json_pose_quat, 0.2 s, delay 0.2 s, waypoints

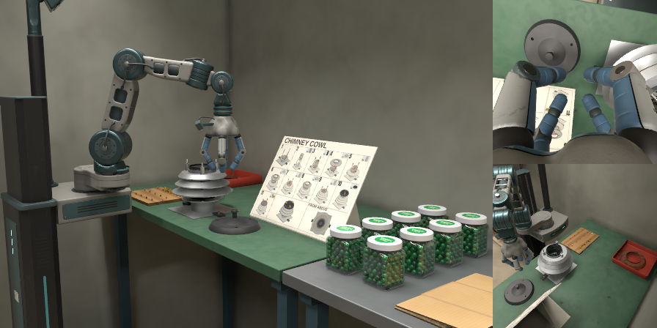R 327 -397 189, 0 1 -100, 63 78 1, 42, tips 0 -30 158, 30 0 158, 0 30 157, -30 0 158. Base. Camera -610 -1707 437, 61 78 -15, 78 -62 -1
{"arm": {"position": [0.327, -0.397, 0.189], "rotation": [0.003, -0.334, -0.942, -0.004], "gripper": 0.042, "thumb": [0.000, -0.030, 0.158], "index": [0.030, 0.000, 0.158], "middle": [0.000, 0.030, 0.157], "ring": [-0.030, 0.000, 0.158]}, "base": [0.000, 0.000, 0.000]}

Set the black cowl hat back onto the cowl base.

{"arm": {"position": [0.323, -0.456, 0.115], "rotation": [0.000, -0.391, -0.921, 0.000], "thumb": [0.000, -0.031, 0.157], "index": [0.031, 0.000, 0.157], "ring": [-0.031, 0.000, 0.158]}}
